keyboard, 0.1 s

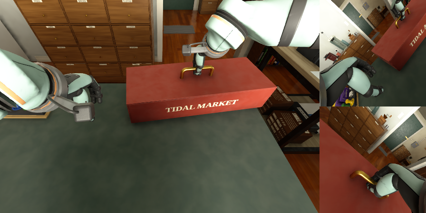R 120 278 394, 0 100 0, 0 0 100, 0, tips 12 38 102, 18 42 104, 4 38 103. L -146 244 212, 1 100 8, -1 8 -100, 35, tips 13 -15 104, 18 -63 106, 4 -63 106. Base. Head 0 28. Camera 401, 0 75 66, 100 0 0

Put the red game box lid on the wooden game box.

R> r2 thumb 0 1 -1
